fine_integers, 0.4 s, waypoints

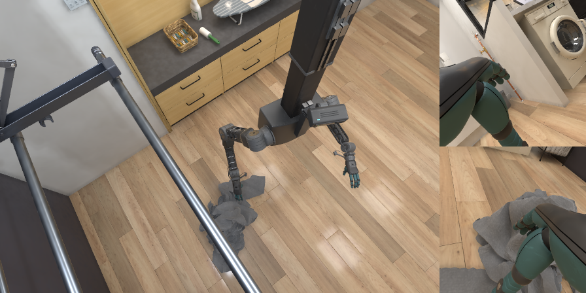R 125 -391 194, 11 21 -97, 86 -52 -1, 96, tips 15 -12 123, 21 106 124, 4 106 125, -12 107 121. L 440 243 517, 56 -23 -79, -73 30 -61, 96, tips 15 21 118, 21 -115 119, 4 -115 121, -12 -116 116. Base. Camera 543 -598 2218, -39 10 -92, 43 90 -8
12503,-39099,19387,-26106,-14714,-3102,9600,1486,-1237,12264,2104,10587,12416,355,10645,12499,-1217,10655,12140,43972,24341,51661,-14895,22253,-7558,9600,1535,2125,11777,2091,-11453,11935,390,-11518,12051,-1225,-11556,11628,0,0,0

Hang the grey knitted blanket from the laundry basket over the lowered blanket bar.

14699,-46910,22971,-29170,-15870,-3236,9600,1512,-1276,12243,2101,10604,12415,358,10660,12497,-1215,10671,12136,43978,24349,51681,-14894,22250,-7558,9600,1549,2151,11785,2099,-11526,11850,395,-11521,12046,-1225,-11644,11638,-14,-1,-1
